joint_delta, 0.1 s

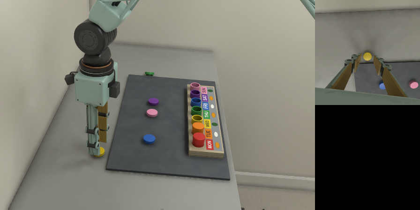R joints -19 42 106 0 32 -4, 744 251 51, 0 0 -100, 40 -92 0, 53. Torso joints 145. Base. Camera 103 904 766, 47 -70 -54, -80 -59 7

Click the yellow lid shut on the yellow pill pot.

R500502501501497500500 B500500500
